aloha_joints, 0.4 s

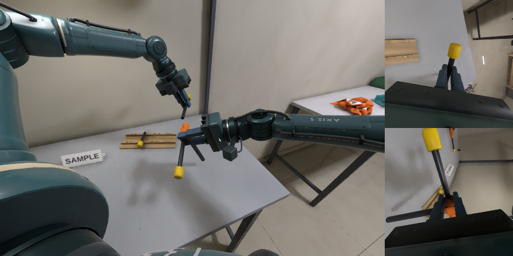R joints 104 11 -110 94 1 25 -9, 372 197 187, -25 90 -36, -30 28 91, 22. L joints -36 132 34 93 136 -57 33, 526 274 217, 28 -34 -90, 17 -90 39, 10. Torso joints 354. Base. Camera 108 39 448, 73 36 -58, 44 -90 0
[-0.624, 2.300, 0.598, 1.620, 2.370, -0.995, 0.580, 0.09, 1.820, 0.188, -1.917, 1.646, 0.015, 0.439, -0.153, 0.20, 0.354, 0.000, 0.000, 0.000]

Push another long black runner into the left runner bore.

[-0.545, 2.283, 0.553, 1.756, 2.348, -0.933, 0.767, 0.00, 1.817, 0.188, -1.917, 1.646, 0.014, 0.438, -0.155, 0.00, 0.355, 0.000, 0.000, 0.000]
